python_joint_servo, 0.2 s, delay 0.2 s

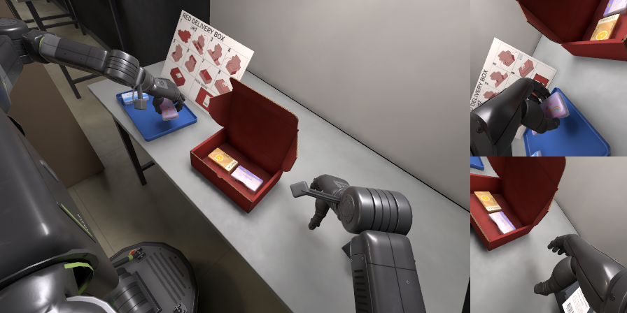R joints 75 70 -65 110 81 -64 10, 474 -292 163, 0 0 -100, 87 49 -1, 84, tips 15 -3 124, 21 96 125, 4 96 125, -12 96 121, -28 97 106. L joints 78 69 -82 129 46 -69 42, 436 269 108, 11 25 -96, -94 35 -2, 44, tips 16 -16 125, 21 -76 126, 4 -75 126, -13 -71 122, -27 -72 109. Torso joints 298. Base. Camera 130 -290 635, 50 38 -78, 71 -70 11
right.servo_j([1.307, 1.226, -1.137, 1.924, 1.419, -1.113, 0.181])
right.gripper.move(0.084)
right.move_thumb(0.015, -0.003, 0.124)
right.move_index(0.021, 0.096, 0.125)
right.move_middle(0.004, 0.096, 0.125)
right.move_ring(-0.012, 0.096, 0.121)
right.move_little(-0.028, 0.097, 0.106)
left.servo_j([1.354, 1.209, -1.430, 2.259, 0.800, -1.210, 0.727])
left.gripper.move(0.044)
left.move_thumb(0.016, -0.016, 0.125)
left.move_index(0.021, -0.076, 0.126)
left.move_middle(0.004, -0.075, 0.126)
left.move_ring(-0.013, -0.071, 0.122)
left.move_little(-0.027, -0.072, 0.109)
torso.move(0.298)
base.move(0.000, 0.000, 0.000)

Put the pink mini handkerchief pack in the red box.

right.servo_j([1.306, 1.227, -1.137, 1.924, 1.419, -1.112, 0.180])
right.move_thumb(0.015, -0.002, 0.124)
right.move_index(0.021, 0.097, 0.125)
right.move_middle(0.004, 0.095, 0.125)
right.move_ring(-0.012, 0.097, 0.121)
left.servo_j([1.393, 0.839, -1.470, 2.350, 0.688, -1.627, 0.964])
left.gripper.move(0.040)
left.move_thumb(0.015, -0.019, 0.125)
left.move_index(0.021, -0.075, 0.125)
left.move_middle(0.004, -0.073, 0.126)
left.move_ring(-0.013, -0.069, 0.122)
